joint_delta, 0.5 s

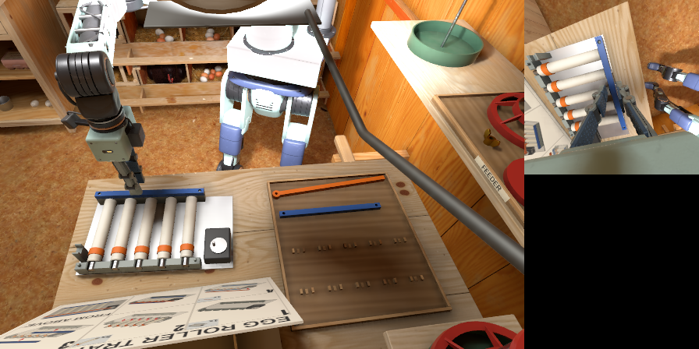R joints 65 87 90 95 -87 90 -80, 537 -164 86, 1 0 -100, -94 -35 -1, 22. Torso joints 429. Base. Camera 871 215 662, -60 -15 -78, -29 96 4

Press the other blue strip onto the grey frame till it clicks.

R455493512596513501637500 B500500500
